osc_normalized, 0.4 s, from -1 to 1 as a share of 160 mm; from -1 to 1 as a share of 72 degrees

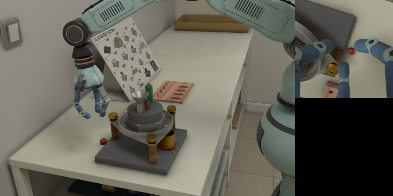R 588 190 173, -12 3 -99, 96 -25 -12, 36, tips 0 -26 146, 23 13 147, -22 13 147. Base. Camera 88 1029 647, 33 -85 -41, -94 -34 -5

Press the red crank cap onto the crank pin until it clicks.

[0.178, -0.177, -0.298, -0.034, 0.036, -0.224, 0.49, 0.000, 0.000, 0.000, 0.000, 0.000, 0.000, 0.000, 0.000, 0.000, 0.000, 0.000, 0.000]
